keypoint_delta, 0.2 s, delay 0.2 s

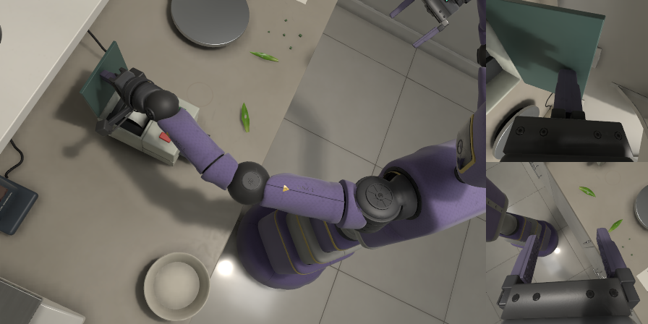R 478 660 497, -60 67 -43, -64 -9 76, 68. L -135 825 408, -68 50 54, -39 -87 31, 0. Camera 1032, 18 95 27, 98 -19 0

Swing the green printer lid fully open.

R498500501501501501501501501 L507498498499499499499499499
